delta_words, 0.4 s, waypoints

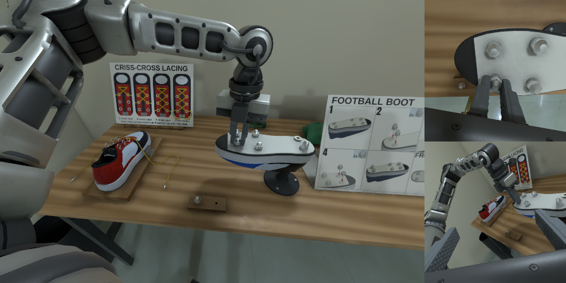R 280 88 73, -75 16 64, 65 36 67, 110. L 69 239 310, 0 100 0, 94 0 -34, 16. Base. Camera 428, 0 62 78, 100 0 0

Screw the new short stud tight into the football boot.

R right 0 L right 0 cw 52 close 16 B500500500
